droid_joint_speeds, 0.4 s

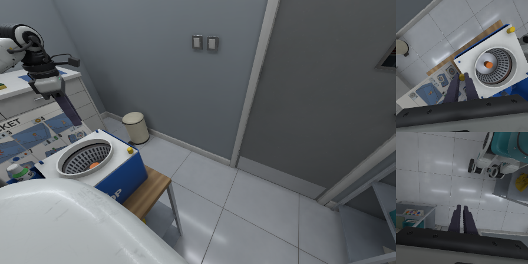R joints 115 65 -88 118 -68 105 -127, 360 -280 310, 0 2 -100, -7 100 2, 9. L joints 90 105 -72 84 -92 108 -42, 246 668 255, 0 0 -100, -35 -93 0, 17. Torso joints 389. Base. Head 34 40. Camera 140 47 567, 63 43 -65, 56 -83 0

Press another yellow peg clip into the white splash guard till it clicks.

[-0.01, 0.00, 0.00, -0.01, -0.01, 0.00, -0.01, 0.93, 0.00, 0.01, 0.00, 0.00, 0.00, 0.00, 0.00, 0.94, 0.000, 0.002, 0.000, -0.021, 0.00, 0.00]
